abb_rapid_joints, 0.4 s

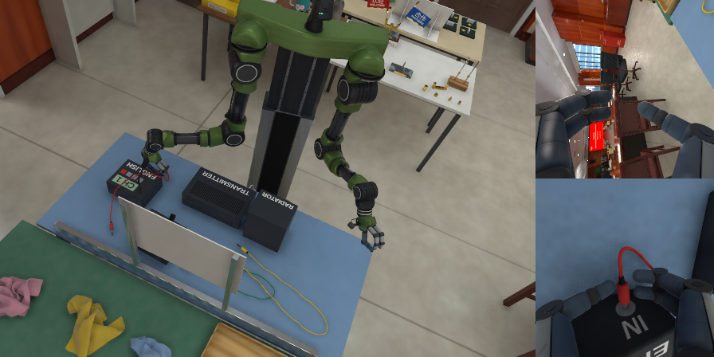R joints 72 -4 94 -12 -73 -142, 197 -547 30, 12 32 -94, 28 90 34, 21, tips 0 -20 129, 12 18 131, -12 18 131. L joints 25 -10 125 0 -80 0, 530 431 287, 88 41 -26, -24 -11 -97, 32, tips 0 25 130, 12 -24 131, -12 -24 130. Torso joints 738. Base. Camera 1357 -100 1631, -62 4 -78, -14 98 16
T_ROB_R: MoveAbsJ [71.7,-4.3,94.1,-11.6,-73.2,-142.0], vmax, fine, tool0;
T_ROB_R: g_MoveTo 20.8;
T_ROB_R: Set_thumb [0.0,-19.9,129.3];
T_ROB_R: Set_index [11.5,17.9,130.5];
T_ROB_R: Set_middle [-11.5,18.1,130.6];
T_ROB_L: MoveAbsJ [25.3,-10.0,124.9,0.3,-80.0,-0.3], vmax, fine, tool0;
T_ROB_L: g_MoveTo 31.7;
T_ROB_L: Set_thumb [0.0,24.8,129.6];
T_ROB_L: Set_index [11.5,-24.3,130.9];
T_ROB_L: Set_middle [-11.5,-23.9,130.4];
Set_torso [738.0];
Set_base [0.0,0.0,0.0];

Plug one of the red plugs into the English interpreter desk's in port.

T_ROB_R: MoveAbsJ [71.5,-4.5,93.6,-11.4,-72.4,-142.7], vmax, fine, tool0;
T_ROB_R: g_MoveTo 21.0;
T_ROB_R: Set_thumb [0.0,-20.0,129.3];
T_ROB_R: Set_index [11.5,18.1,130.6];
T_ROB_R: Set_middle [-11.5,17.7,130.5];
T_ROB_L: Set_thumb [0.0,25.0,129.7];
T_ROB_L: Set_index [11.5,-24.3,131.0];
T_ROB_L: Set_middle [-11.5,-23.7,130.5];
Set_base [-0.1,-0.2,0.0];
